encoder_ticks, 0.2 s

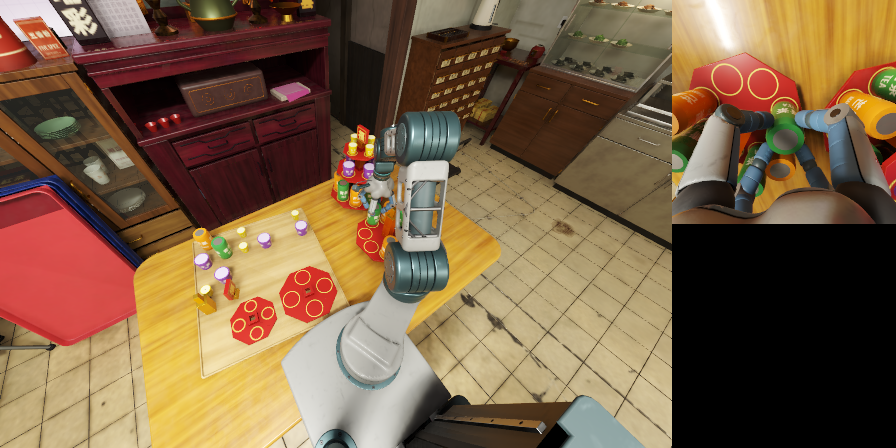R joints 65 -37 26 108 0 46 25, 462 -330 877, 0 0 -100, 59 -80 0, 47, tips 0 -31 156, 33 0 157, 0 35 157, -32 0 157. Torso joints 579. Base. Camera 5 124 1545, 54 -32 -78, -51 -86 0
2791,1626,2342,3278,2048,2573,2336,47,0,-31,156,33,0,157,0,35,157,-32,0,157,579,0,0,2048

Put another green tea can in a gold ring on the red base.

2790,1627,2351,3281,2048,2561,2337,32,0,-25,154,18,0,151,-1,22,152,-16,-1,150,579,0,0,2048
